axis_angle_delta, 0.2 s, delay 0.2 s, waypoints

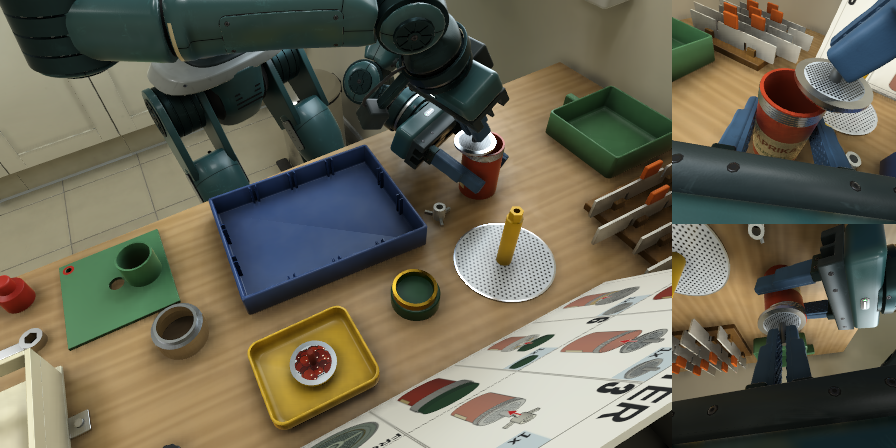R 555 26 118, 7 50 -86, -99 12 -1, 7. L 565 51 38, 94 14 -30, 14 -99 -1, 50. Camera 833 -381 496, -55 37 -75, 64 76 -10

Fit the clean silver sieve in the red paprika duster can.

right position: 0.0 1.0 -0.1; rotation: -0.66 0.19 0.73 0.6; gripper: 0.0
left position: 0.0 0.0 0.1; rotation: -0.09 0.76 -0.64 0.5; gripper: 3.8
